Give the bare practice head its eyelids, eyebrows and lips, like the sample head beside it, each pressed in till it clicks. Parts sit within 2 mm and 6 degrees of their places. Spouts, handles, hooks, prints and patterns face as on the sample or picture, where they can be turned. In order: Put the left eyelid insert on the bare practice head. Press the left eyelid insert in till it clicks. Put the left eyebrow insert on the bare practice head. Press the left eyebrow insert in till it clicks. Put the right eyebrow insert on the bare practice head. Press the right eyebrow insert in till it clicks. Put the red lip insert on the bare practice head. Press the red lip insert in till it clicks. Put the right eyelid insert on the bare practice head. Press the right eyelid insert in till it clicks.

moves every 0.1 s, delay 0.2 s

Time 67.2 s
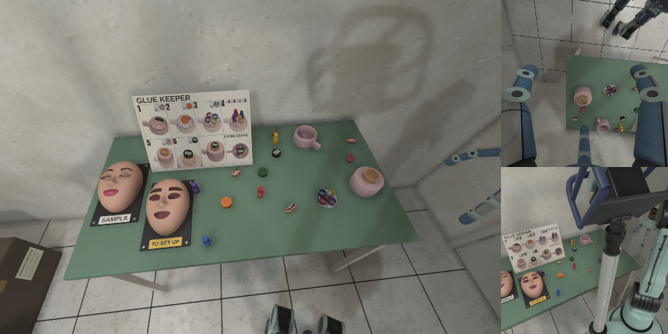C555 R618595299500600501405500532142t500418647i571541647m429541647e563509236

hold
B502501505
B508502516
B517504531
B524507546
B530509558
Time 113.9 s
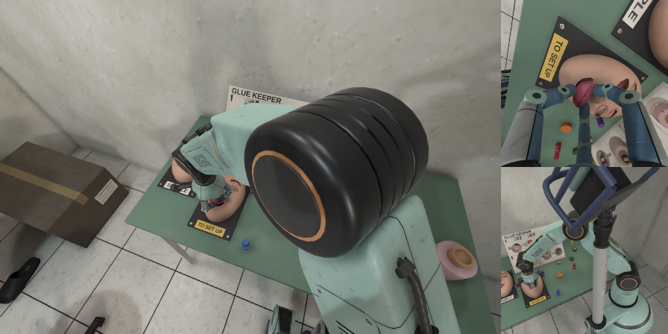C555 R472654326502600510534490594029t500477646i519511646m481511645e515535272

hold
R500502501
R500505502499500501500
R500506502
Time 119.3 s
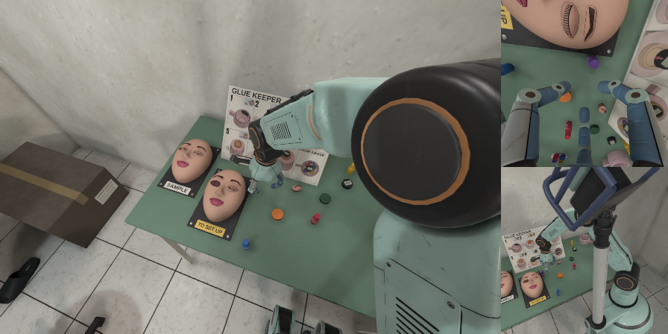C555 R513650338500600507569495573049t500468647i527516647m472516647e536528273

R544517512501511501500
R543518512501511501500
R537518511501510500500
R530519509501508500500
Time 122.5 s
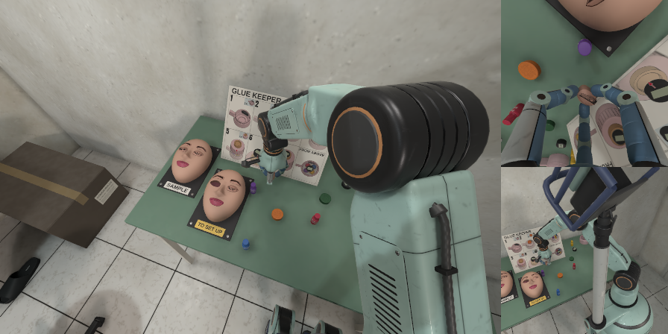C555 R517657350504600501513499599024t500481647i517510647m481510646e537540285

R465492499495468499500
R465492498495468500500
R466492497494468501500
R466493496494468501500i493495497m507498497
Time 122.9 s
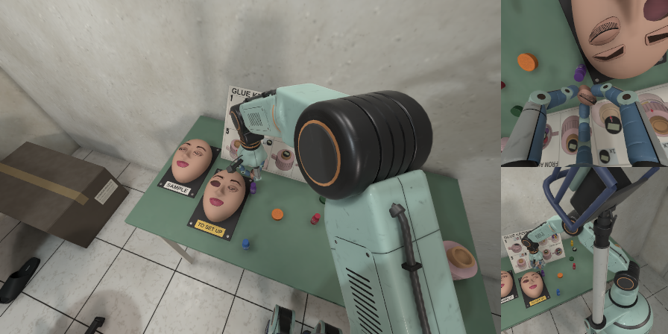C555 R501654350507600496464506593024t500481647i517510647m481510646e528544286

R465493494494468501500
R465494493494468501500
R465494492493468502500
R467496491493469503500
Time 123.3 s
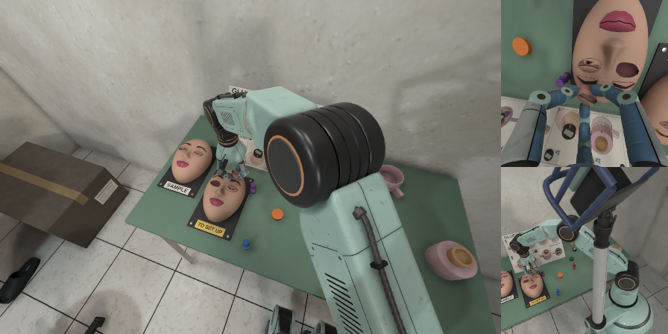C555 R486650348509599491424513564024t500481647i518510647m482511646e520548286

R471499491494472503500
R476502493495477502500
R486508496497487501500
R496512499
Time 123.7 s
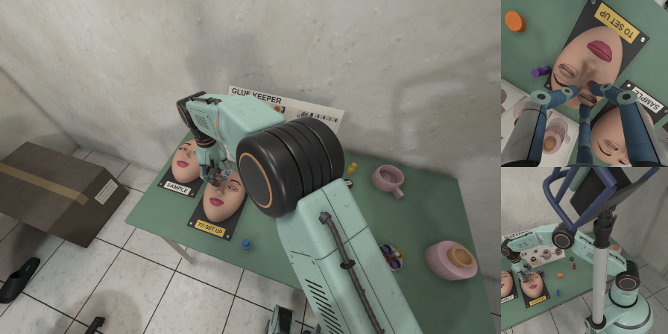C555 R472649344511598486404514523024t500481647i518509647m482511646e512554286

R500509500
hold
R500501500
hold
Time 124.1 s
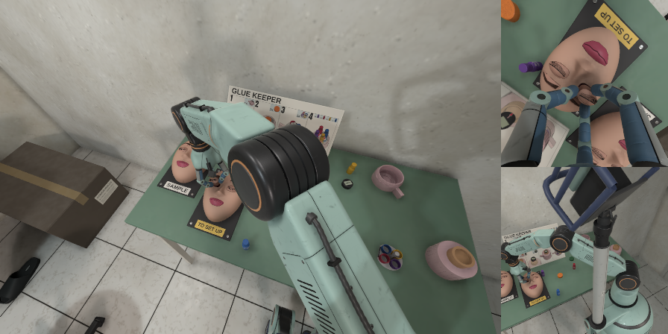C555 R470653343512598485402514516024t500481647i518509647m482511646e509558287

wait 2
R501503501500499500500
R501507501
R501507501
R500505500
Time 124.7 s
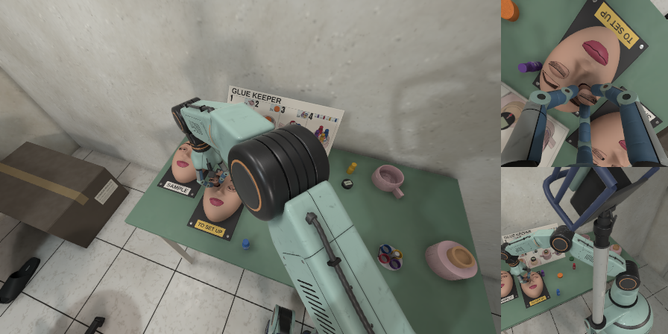C555 R470653344512598485402514516024t500481647i518509647m482511646e509558287

hold
R500501500
hold
hold
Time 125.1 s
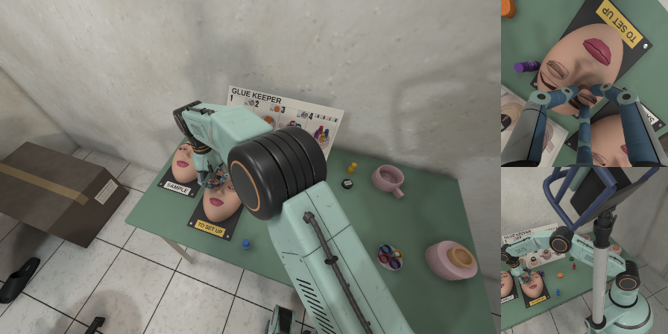C555 R470656344512598485402514516024t500481647i518509647m482511646e508559288

R500501500t500504498i494497497m504497498
Rt500501499i498499499m501499499
Rt500499500i501501500m499501500
R500500500t500497500i503502500m497502500
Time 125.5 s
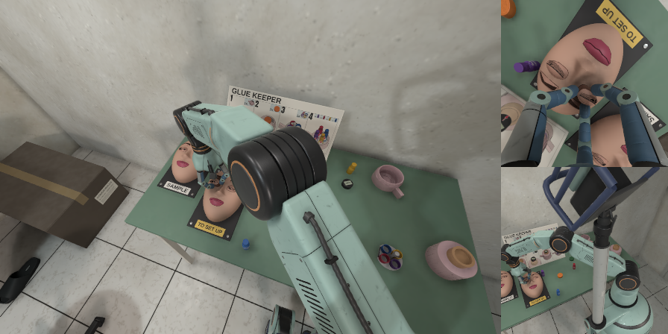C555 R470656344512598486402514516024t500481647i518509647m482511646e508559288

R500499500t500496500i503502500m496503501
R500498500
R499491499502500501500t500497500i502501500m499500500
R499485499504500501500t500498500i501501500m500499500
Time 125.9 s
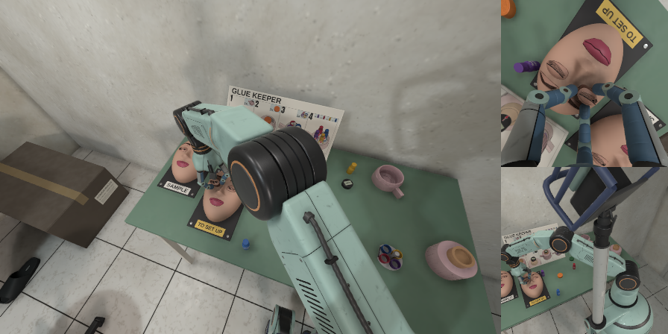C555 R470656344512598485402514516029t500479647i520511647m481512646e509559288

R499489500504500501500m500499500
R500496500
hold
hold
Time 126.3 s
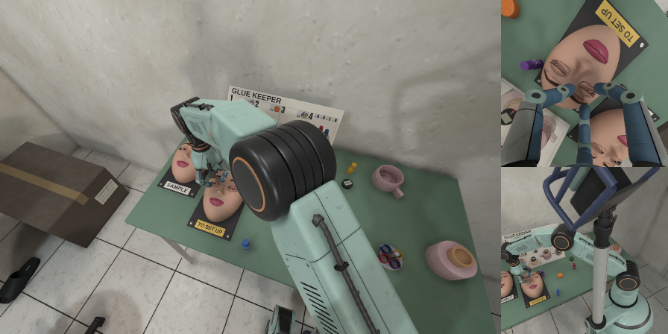C555 R470651344511599490402512516034t500475647i522512647m479512646e510555286

R500501499t500505500i495497499m504498500
R499502499501500500500
R499502500502499500500t500505500i495497500
R499502500502499500500t500505500i496498500m504498500
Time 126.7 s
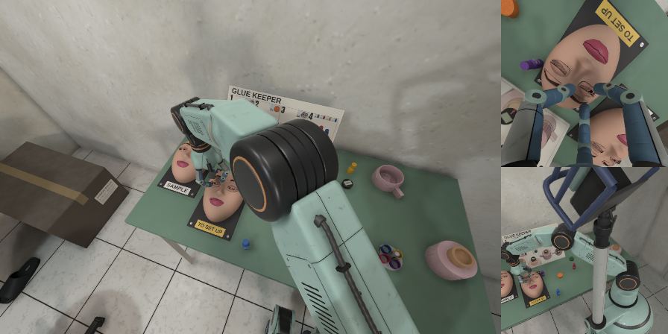C555 R470651344510599490402512516030t500477647i520511647m480512646e510554285

R500502500502500501500t500505500i496498500m504498500
R500502500502500501500t500505500i495498500m504498500
R500502500502500500500t500505500i495498500m504498500
R499502500502500500500t500505500i496498500m504498500
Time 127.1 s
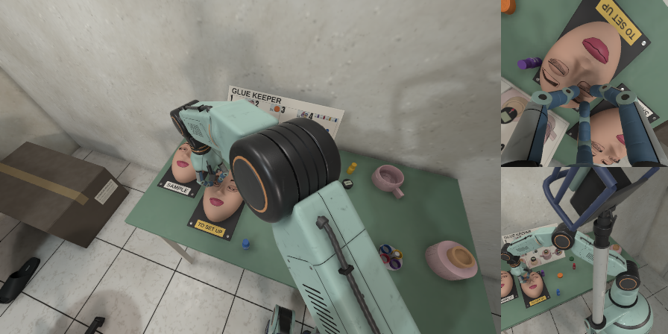C555 R470652344510599493402511516019t500484647i515508647m484509646e510553285

R499502499502500501500t500505500i495497500m504498500
R499502499t500505500i496497500m504497500
R500504500501500500500t500505500i495497500m504497500
R500508500t500505500i495497500m504497500
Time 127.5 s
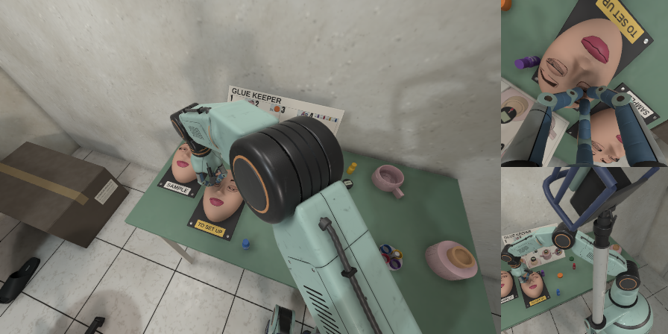C555 R469653343509600496402510516008t500490647i510506647m488507646e510552284

R500510500t500504500i495497500m504497500
R500514500i499500500m505497500
R500517500i499500499m506497500
R501519500t500508496i490495494m509495495
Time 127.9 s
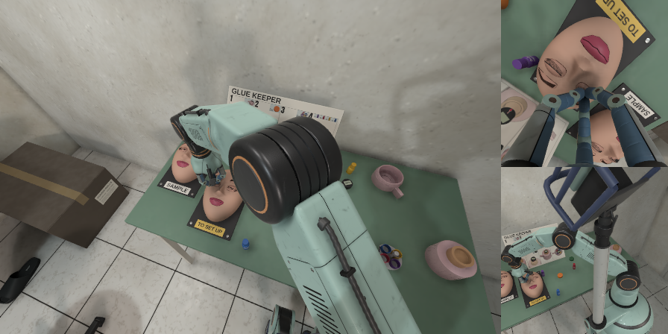C555 R469654344509600497402509516002t500492648i508504648m491505647e509552284

R501520500
Rm508496495
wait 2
R500506500t500501500i496497499m501499500
R501491499t500471507i522512506m476514507
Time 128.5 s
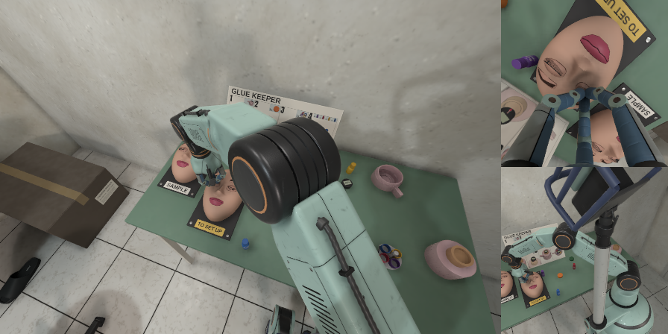C555 R469655344509600498402509517001t500492647i508505647m493504646e509553285

R505471493t500439505i547527506m449530505
R509455487t500431499i562536499m442534500
R510452484t500453493i547527493m455526493
R509456485t500477493
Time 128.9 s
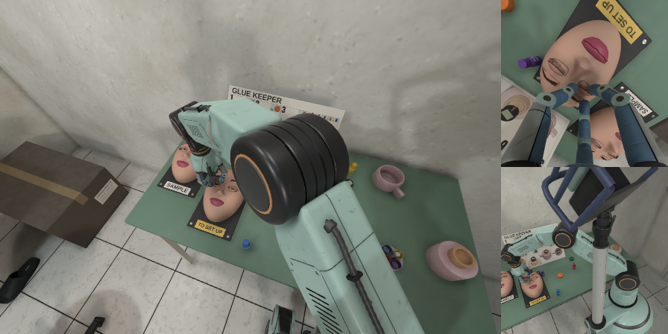C555 R470651343509599497402510516023t500479652i516509651m483510651e512548281

R507464488
R505475492i503502498
R503487496m499501500
hold
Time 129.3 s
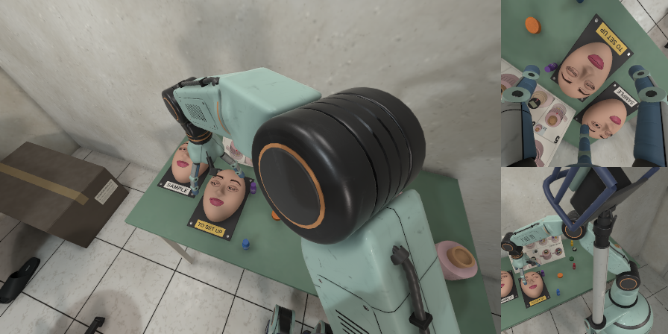C555 R474630336509600497402509516142t500419647i570540647m430540647e517535274

R500500500
hold
hold
hold
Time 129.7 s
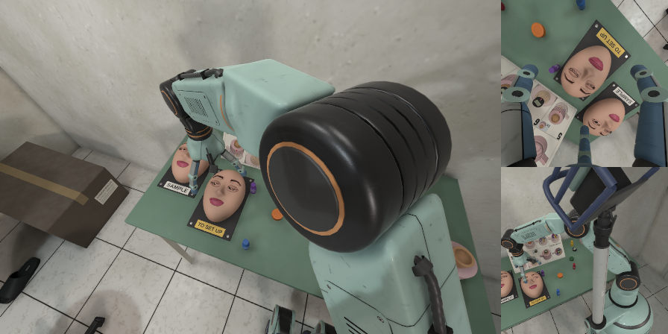C555 R475627335509600497402510516142t500418647i571541646m429541647e518533272

hold
hold
hold
hold
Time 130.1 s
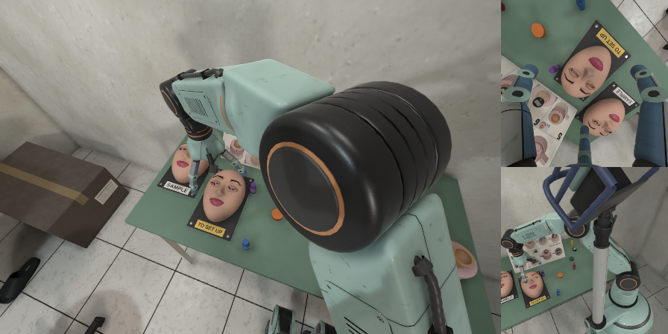C555 R475627335509600497402510516142t500418647i571541646m429541647e518533272

hold
hold
hold
hold
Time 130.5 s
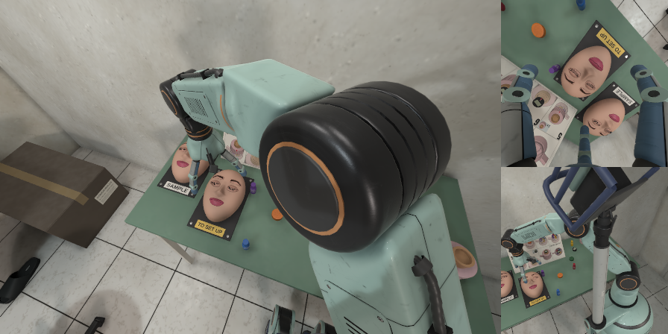C555 R475627335509600497402510516142t500418647i571541646m429541647e518534272

done
